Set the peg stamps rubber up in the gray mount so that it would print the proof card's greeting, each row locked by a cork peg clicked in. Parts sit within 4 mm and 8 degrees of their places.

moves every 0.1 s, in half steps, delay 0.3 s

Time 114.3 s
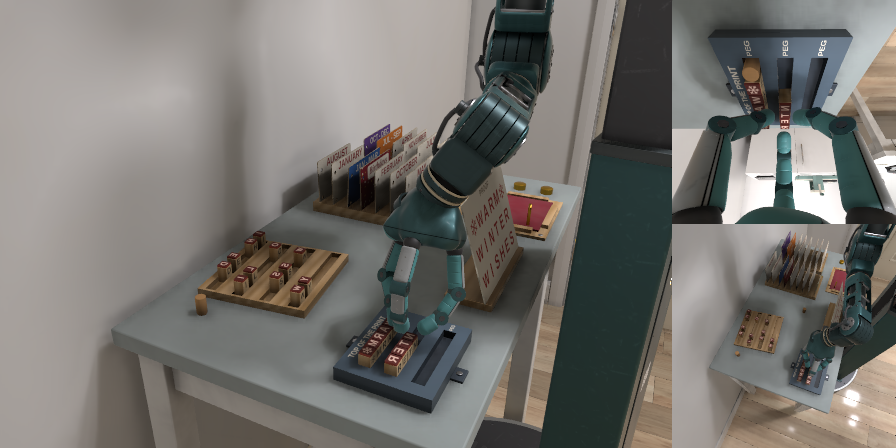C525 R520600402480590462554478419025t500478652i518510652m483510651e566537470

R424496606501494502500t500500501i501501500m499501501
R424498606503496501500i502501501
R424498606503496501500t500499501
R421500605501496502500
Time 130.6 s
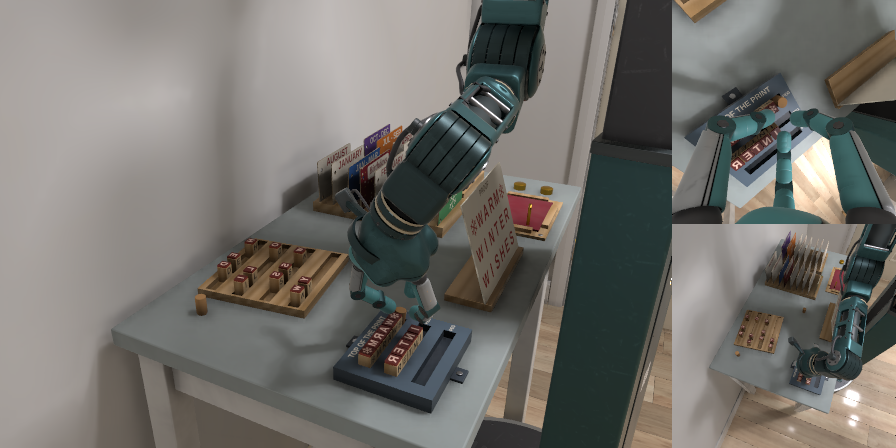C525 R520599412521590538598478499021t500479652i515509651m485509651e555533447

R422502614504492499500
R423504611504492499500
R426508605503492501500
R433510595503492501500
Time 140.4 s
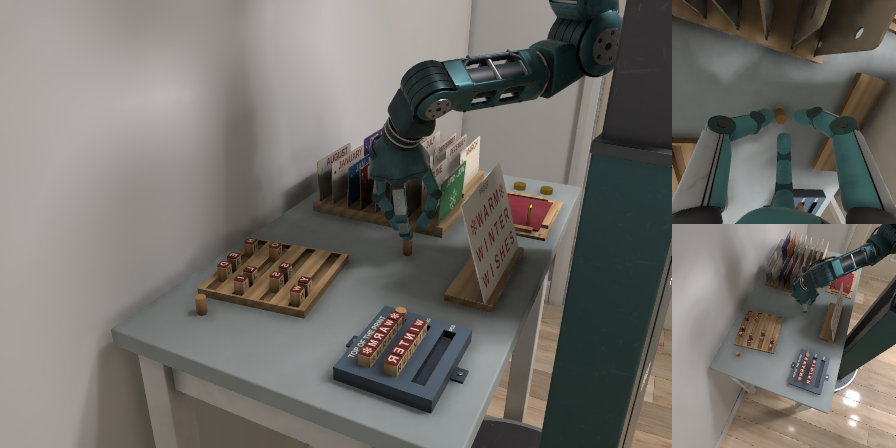C525 R530603473517598505573491432028t500477653i519511652m481511653e594532480

R500510500
R500506500t500503500i498499500m503498500
Rt500505500i496498500m505497500
Rt500505500
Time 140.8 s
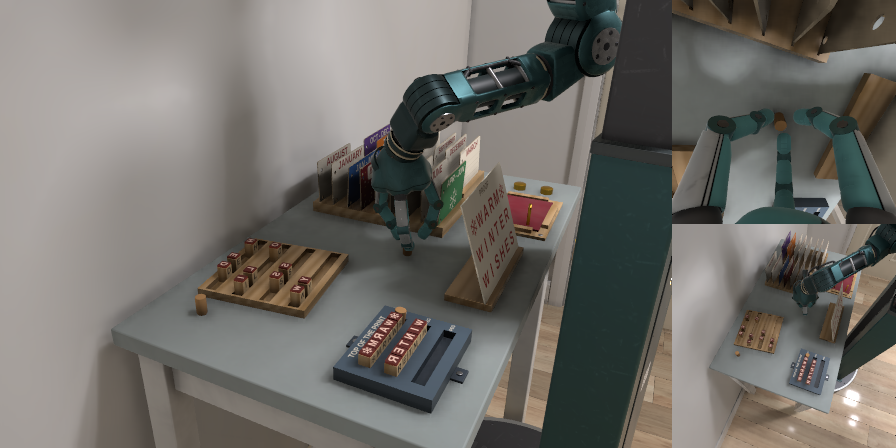C525 R530607472516598505573492432028t500477653i519511652m481511653e593532480

R500500500t500505500i496498500m505497500
Rt500505500i496498500m505497500
Rt500505500i496498500
Rt500504498i495497498m506496497
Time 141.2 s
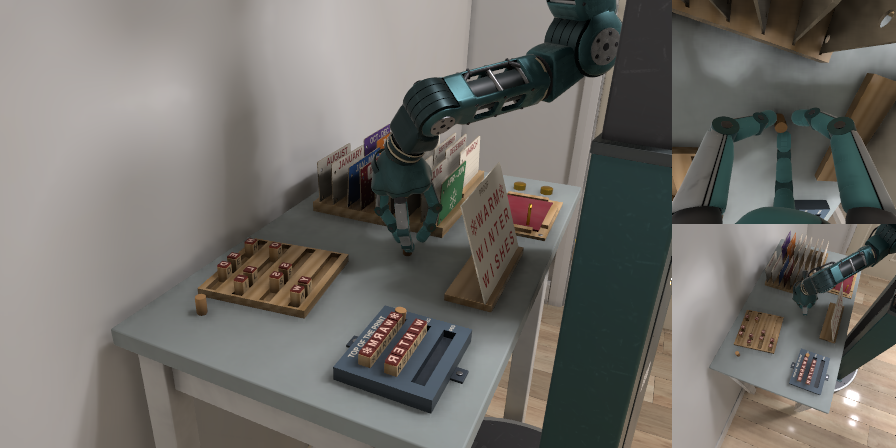C525 R530608472516599505573492432021t500482653i517510652m484509653e593532480

Rt500512493i486492491m517490489
Rt500519488i478488484m525485481
Rt500520489
Rt500517491i485491490m521488485
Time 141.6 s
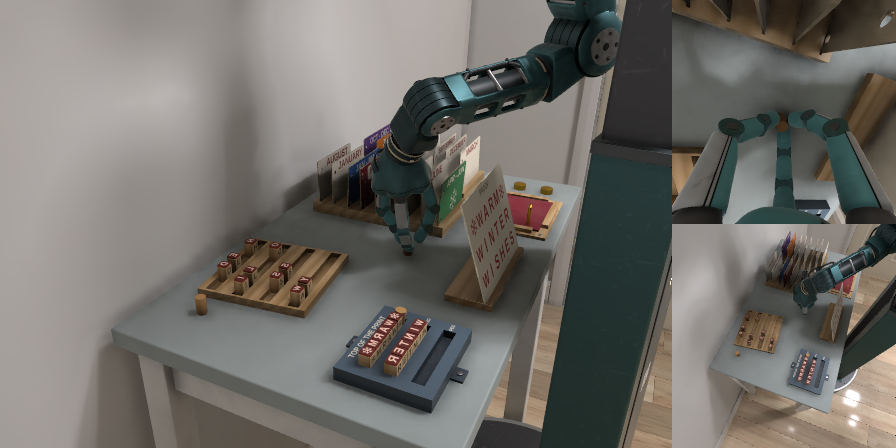C525 R530608472516599505573492432014t500485653i512507652m486508654e593532480

Rm522487485
hold
R500498500t500517490
R500488500
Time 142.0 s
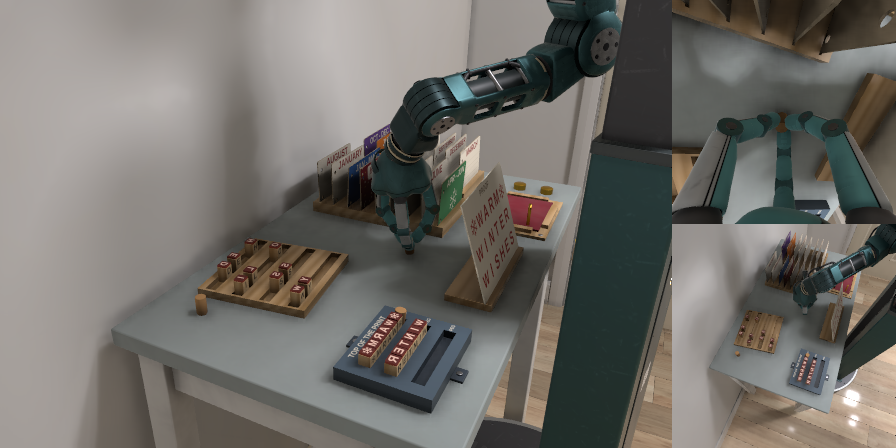C525 R530608472516599505573492432009t500486652i509505649m488507652e593532480

R500476500
R500458500
R498448497
R491462479500492500500
R486480457500482500500m522486484
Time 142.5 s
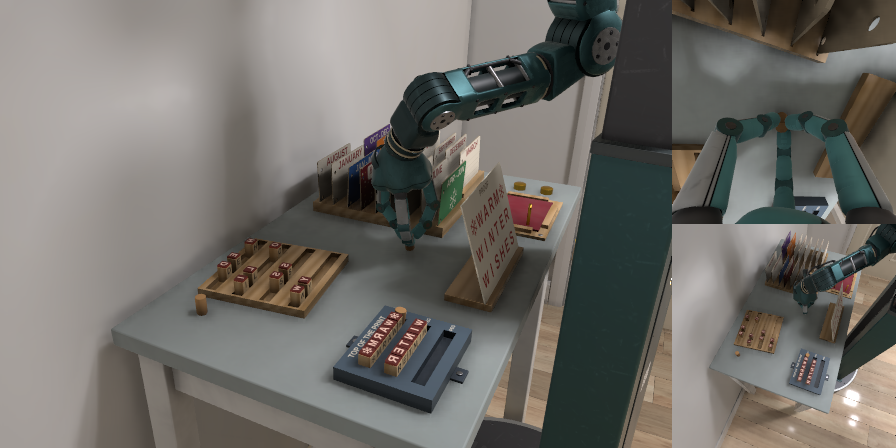C525 R530606472516599505573492432009t500486652i509505649m488507652e594532481

R477488422498472504500m522486484
R475492394496462505500m522486484
R481496381496456505500t500519490i484490490m523485483
R487498379496454505500t500521488i481489487m526484480
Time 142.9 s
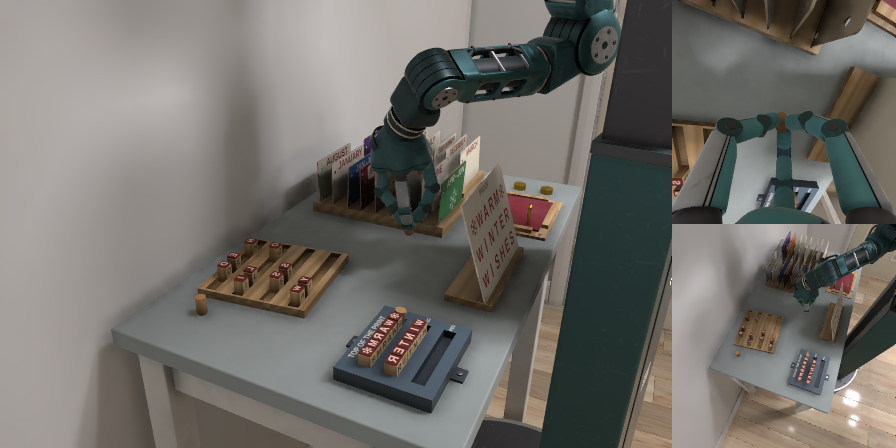C525 R529598468516599506577492437009t500486652i509505649m488507652e592532483

R497500380495456503500t500523486i478487484m529482477
R505504381495456503500t500524485i477487483m530481475
R512508389495458503500m530481475
R518510401494464502500m530481475
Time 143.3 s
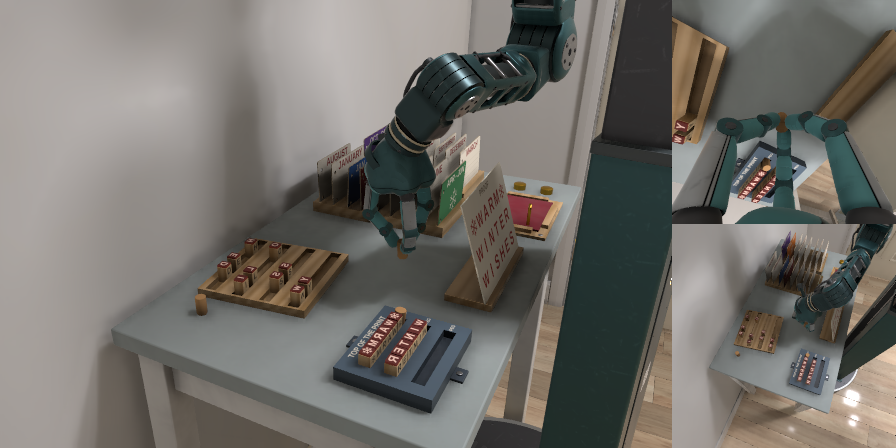C525 R524596443509599508593495464009t500486652i509505650m488507652e577535483

R514510428494474502500m530481475
R510508457496484501500m530481475
R504504481497492499500t500522487i481488486m527482478
R502502496t500517491i487492492m522485484
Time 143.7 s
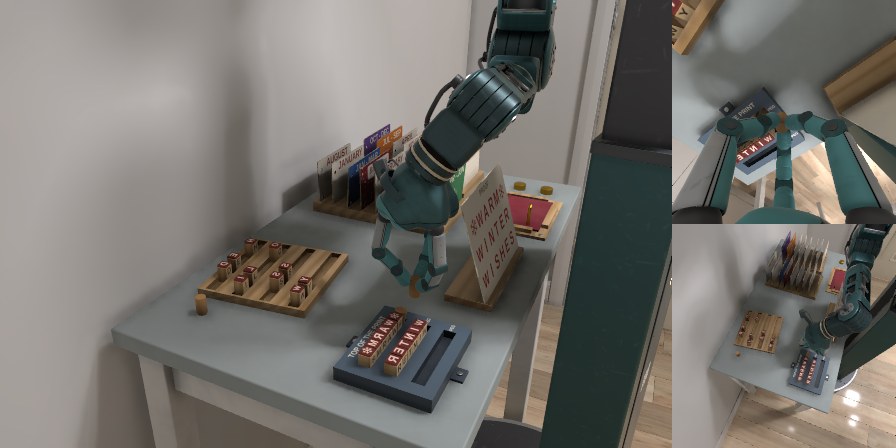C525 R527598419504600508600496494009t500486651i509505649m488507652e568537474

Rm522485484
Rm522485484
R500502500m522485484
R500510500m522485484
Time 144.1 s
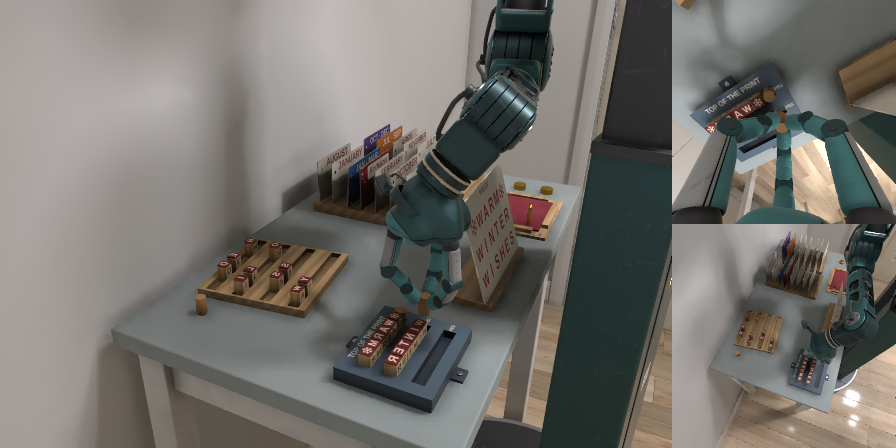C525 R528599413503600506600497502009t500486651i509505649m488507652e567537472

R500520500m522485483
R500522500m522485483
R500518500t499518490m522485483
R499512498m521485484
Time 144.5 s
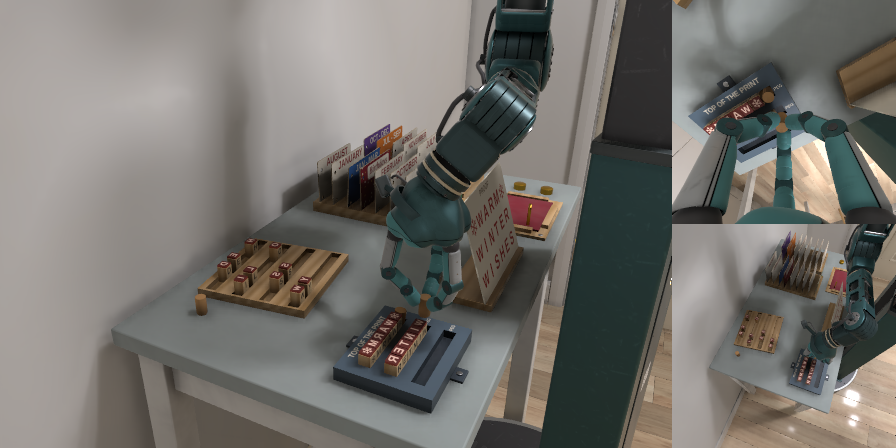C525 R528599413503600506600497502009t500486652i509505650m488507652e567537472

R498508497m521484484
R499508498m521484484
R500508500m521484484
R500510500t499519489i485491490m523483482
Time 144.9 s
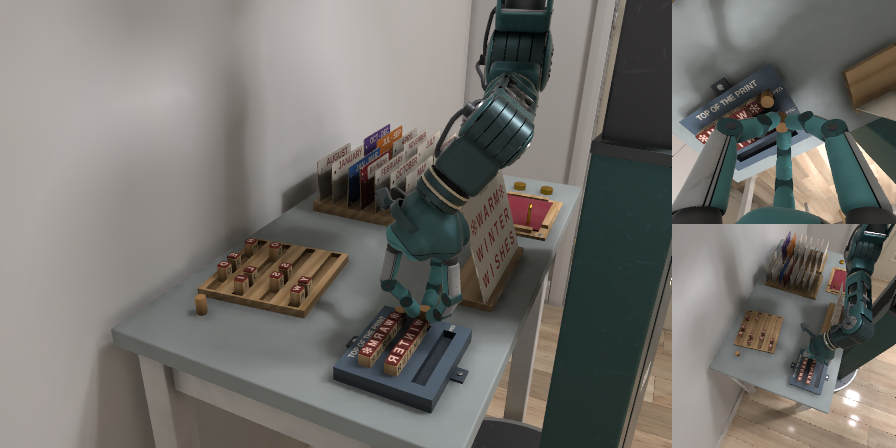C525 R528604413503600506600496502009t500486652i509505650m488507652e567537471

R501512502t499521487i482489488m526482479
R501514502t499524485i480488485m528480476
R501514502i478487484m529480474
R501514502t499524485m529480475
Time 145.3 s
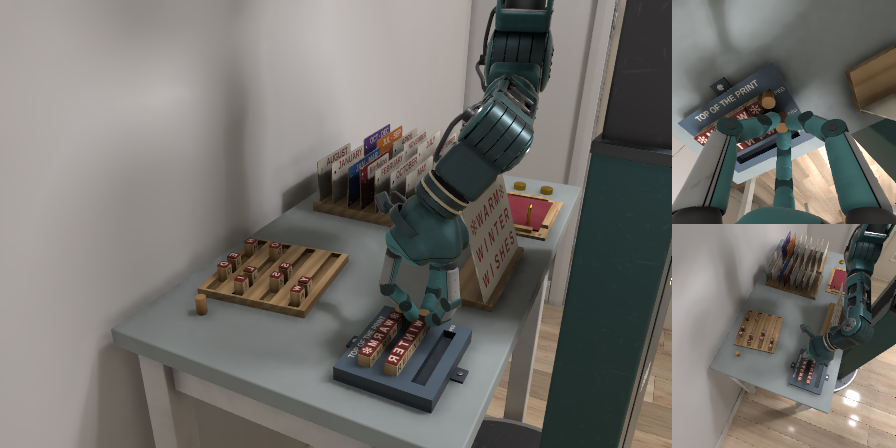C525 R528605413503600506600497502009t500486651i509505650m488507652e567537471

Rt499524485i479487485m529480475
Rt499524485m529480475
Rt499524485i479487485m529480475
R501510502t499524485i479487485m529480475
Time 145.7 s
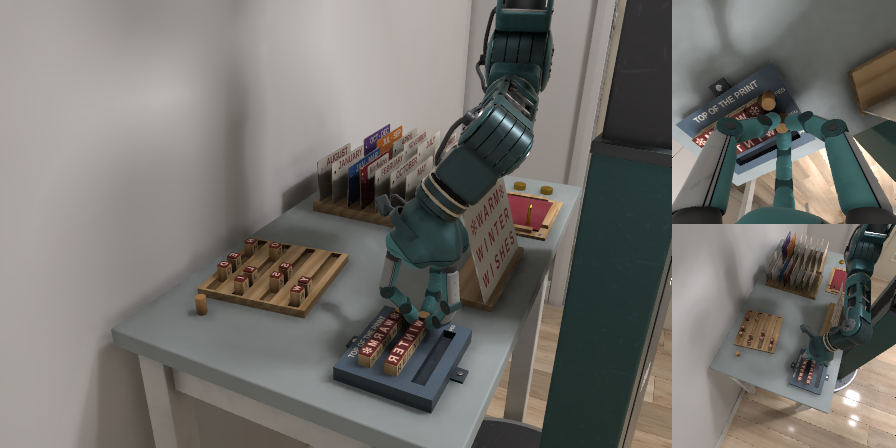C525 R528606413503600506600497502008t500486651i509505649m488507651e567537471

R501506502t499524485i479487485m529480475
R501502502t499519490i484490490m523484483
Rt500507497i494496497m508494495
Rt500499500i501500500m499500500
Rt500499500
Rt500498500i501501500m499501500
Ri502501500m499501500
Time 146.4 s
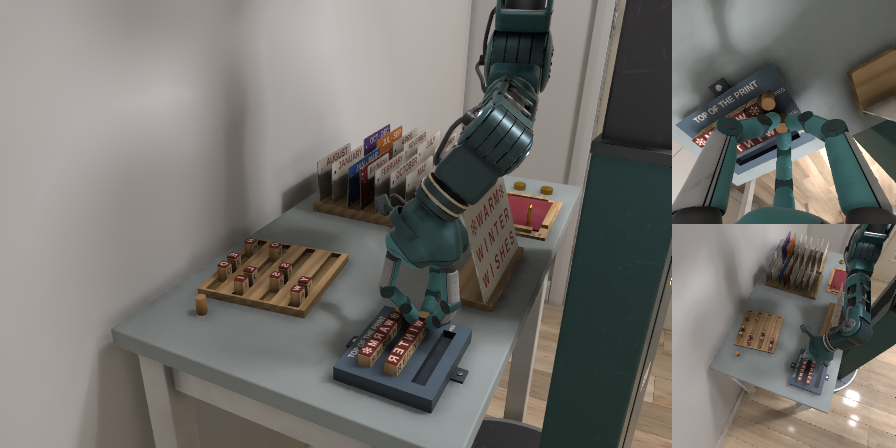C525 R528606413503600506600497502009t500486651i509505650m488507652e567537471

Rt500497499i503502499m498501499
hold
Ri501501500
Ri502501502m498501501
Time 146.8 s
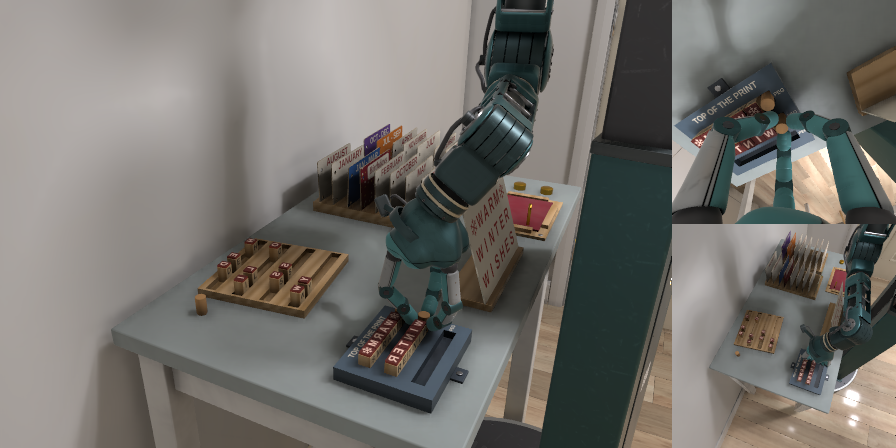C525 R528606413503600506600497502014t500483652i511506650m486508652e567537471

Rt500499501i503501502m497502501
R500496500t500499501i503502501
R500494500t500498501i503502501
R500490500i503502501
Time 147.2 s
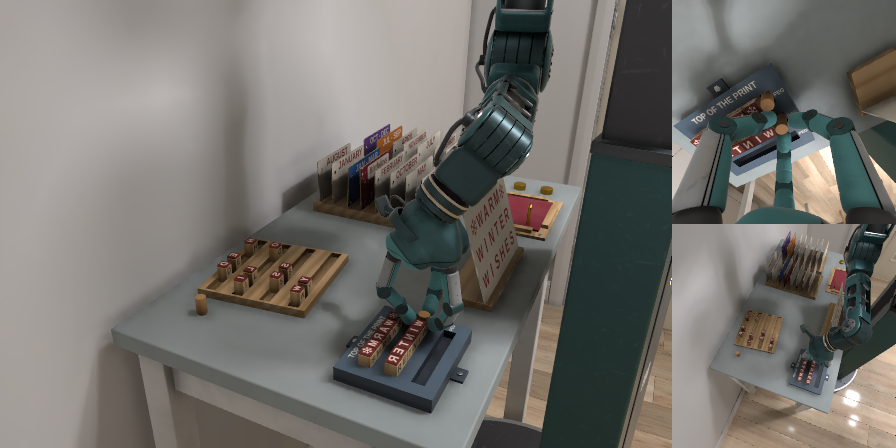C525 R528606413503600506600497502019t500481651i513508650m484509651e567537471

R500484500
R500480500t500499500i502501501m499501500
R501482502i502501501
R501488502
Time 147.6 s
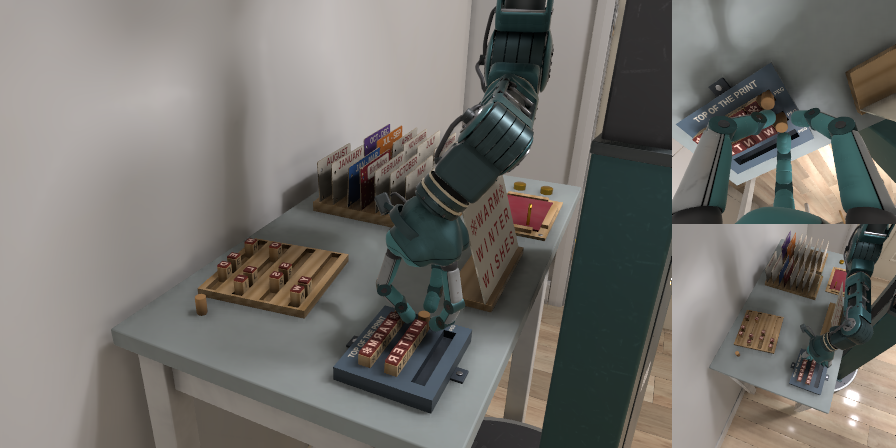C525 R528605413503600506600497502024t500479652i517510651m482511652e567537471

hold
hold
hold
R502498496t500504500i496498500m504498500
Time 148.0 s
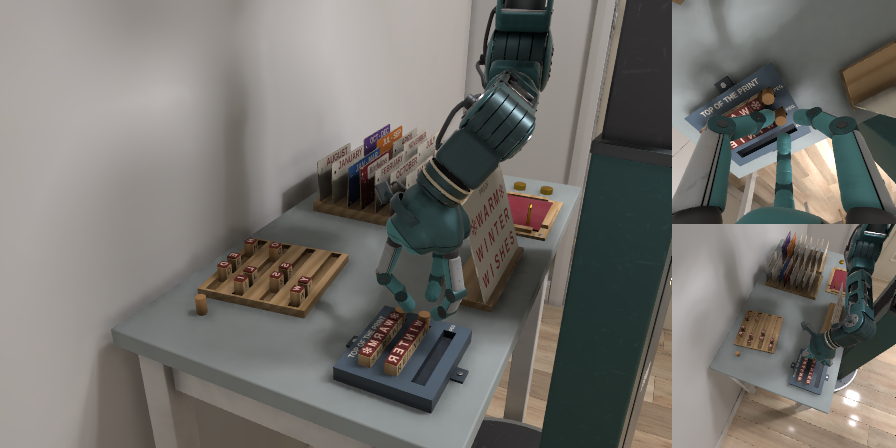C525 R528602413503600506600497502027t500478652i518511652m481511652e567537472

R505496497
R505496497i496498500
R505500497t500504500i496497500m504498500
R503500498i496498500m504498500
R502500499t500504500i496497500m504498500
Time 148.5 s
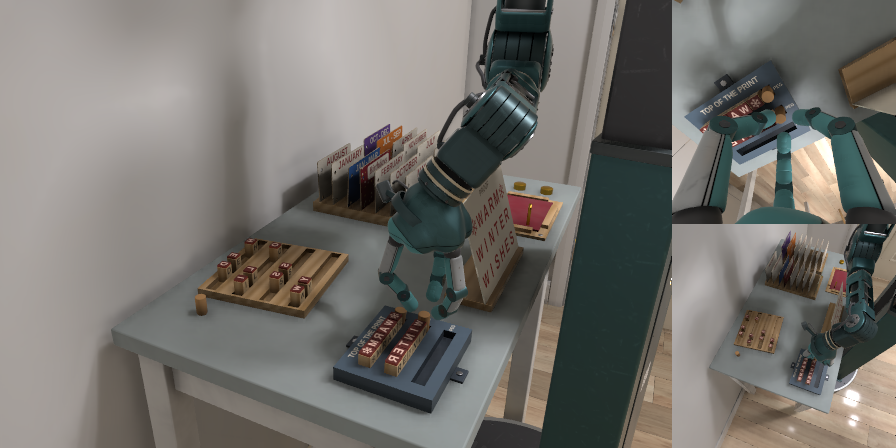C525 R529601413503600506600497502022t500481652i517510652m483510652e567537471

R500504500t500504501i495497500m504498500
R500508500t500504501m504498500
R500510500t500504500i495497500m504498500
R500510500t500506500i495497500m504498500
